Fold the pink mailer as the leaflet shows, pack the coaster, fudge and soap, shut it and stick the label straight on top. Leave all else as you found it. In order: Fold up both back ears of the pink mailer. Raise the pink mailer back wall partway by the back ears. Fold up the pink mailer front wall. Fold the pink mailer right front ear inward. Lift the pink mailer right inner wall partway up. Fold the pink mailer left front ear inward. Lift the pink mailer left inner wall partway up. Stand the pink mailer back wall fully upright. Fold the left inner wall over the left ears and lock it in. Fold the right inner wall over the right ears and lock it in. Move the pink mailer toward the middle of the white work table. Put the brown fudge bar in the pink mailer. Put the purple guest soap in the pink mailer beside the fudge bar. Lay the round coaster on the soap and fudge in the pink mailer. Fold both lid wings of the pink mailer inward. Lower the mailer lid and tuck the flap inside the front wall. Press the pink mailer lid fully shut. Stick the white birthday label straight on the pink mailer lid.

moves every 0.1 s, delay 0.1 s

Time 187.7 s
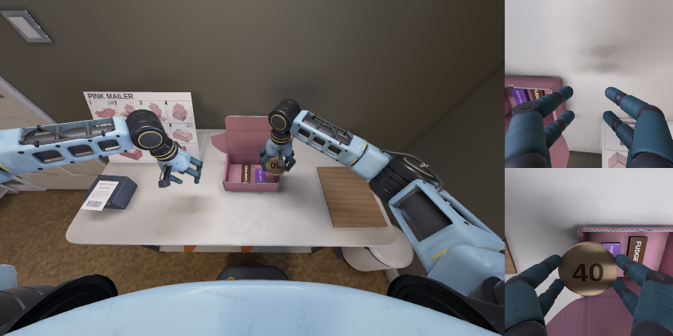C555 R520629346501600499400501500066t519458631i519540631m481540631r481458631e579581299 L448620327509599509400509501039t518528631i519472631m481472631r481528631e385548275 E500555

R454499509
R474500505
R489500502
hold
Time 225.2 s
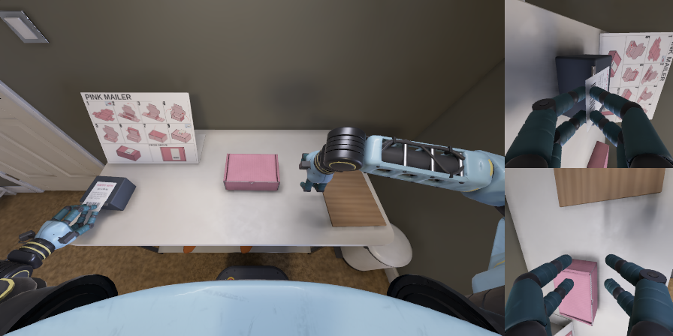C555 R546614324502594534497534406042t518471632i519529631m481529631r481471631e617561279 L360641305506542590503409542000t518508632i519492631m481492631r481509631e375547231 E500555

L501497500t500494497i500507497m500507497r500493497
L501489502t500491495i500513493m500513493r500487494
L502478503t500489494i500517491m500516491r500484492
L502467504i500515492m500515492
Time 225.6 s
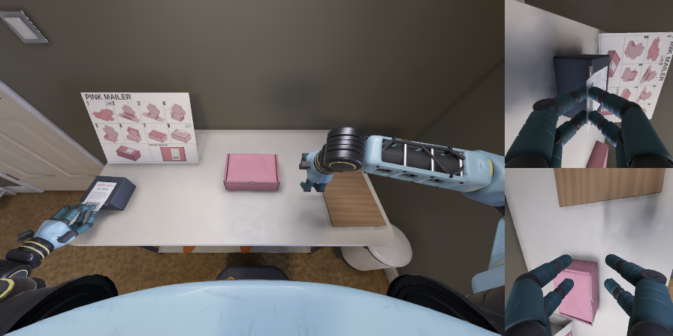C555 R546614324502594534497534406042t518471632i519529631m481529631r481471631e617561279 L361639305506542590503409542000t518506631i519494630m481494631r481507631e375547231 E500555

L503460504i500514493
L512458505
L522460507
L530473508
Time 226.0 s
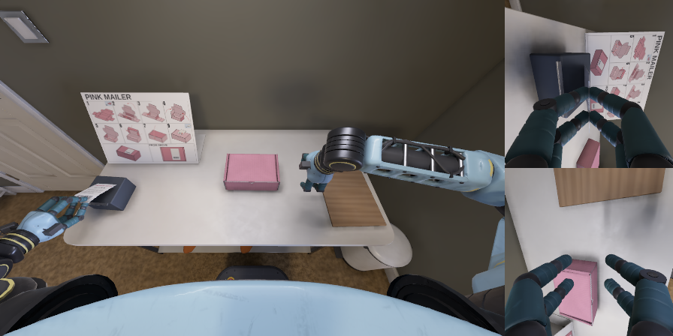C555 R546614324502594534497534406042t518471632i519529631m481529631r481471631e617561279 L363626307506543590503410543000t518506630i519494630m481495630r481506630e377538224 E500555

L533486508e505496484
L533495507e505515472
L534498506e510536454
L538499507e517556443
